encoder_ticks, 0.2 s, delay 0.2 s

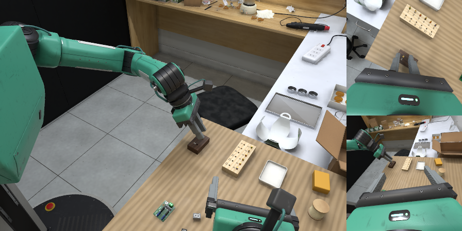R joints 44 48 -15 96 -72 77 -41, 636 -282 217, 30 88 -38, 95 -33 -1, 110. L joints 62 25 -62 109 -134 91 47, 617 38 53, 46 -19 -87, -37 -93 0, 24. Torso joints 565. Camera 475 -535 640, 7 75 -66, 99 -10 -1
2545,2589,1883,3145,1228,2920,1578,110,2750,2337,1344,3290,526,3088,2586,24,565

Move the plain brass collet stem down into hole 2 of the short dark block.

2545,2589,1883,3146,1228,2920,1578,110,2741,2332,1336,3268,513,3068,2576,24,565
